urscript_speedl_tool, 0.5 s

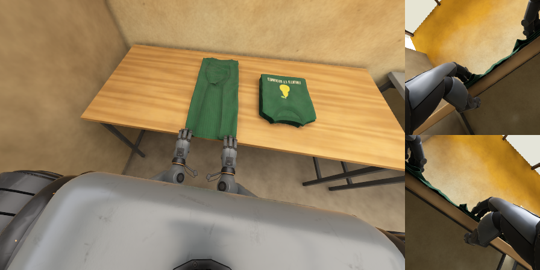R 126 660 294, 13 54 83, 9 -84 53, 50, tips 17 23 124, 27 89 125, 6 90 125, -16 85 121. L -74 656 333, 13 54 83, -9 84 -53, 45, tips 17 -25 123, 27 -85 125, 6 -88 125, -16 -83 121. Base. Head 9 62. Camera 641, 0 88 47, 100 0 0

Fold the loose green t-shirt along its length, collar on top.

speedl(in_tool([0.000, 0.006, -0.011, 0.00, 0.00, 0.00]), a=5) # right
rq_move(179) # right
set_thumb([0.000, 0.006, 0.000]) # right
set_index([-0.002, -0.029, 0.000]) # right
set_middle([0.000, -0.022, 0.001]) # right
set_ring([0.001, -0.001, 0.001]) # right
speedl(in_tool([0.001, -0.006, -0.012, 0.00, 0.00, 0.00]), a=5) # left
rq_move(180) # left
set_thumb([0.000, -0.010, -0.002]) # left
set_index([0.000, 0.019, -0.001]) # left
set_middle([0.000, 0.024, -0.001]) # left
set_ring([0.002, 0.014, 0.000]) # left
set_base([0.000, 0.000, 0.000])
set_head([0.00, 0.00])
